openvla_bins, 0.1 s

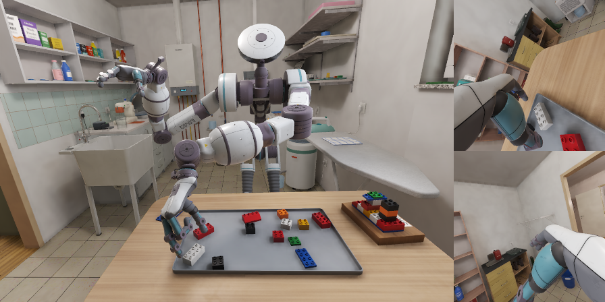R -403 -247 826, 13 76 -64, -87 -23 -45, 119, tips 21 -14 152, 30 130 154, 6 130 155. L -102 252 615, 45 90 2, 50 -26 83, 60, tips 21 -3 153, 21 -113 154, 9 -54 92. Camera 482, -5 -95 -29

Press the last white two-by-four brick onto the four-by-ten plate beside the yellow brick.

128 128 128 128 128 128 255 128 128 128 128 128 128 128 128 128 128 131 128 128 128 128 116 128 126 128 128 130 128 128 128 128
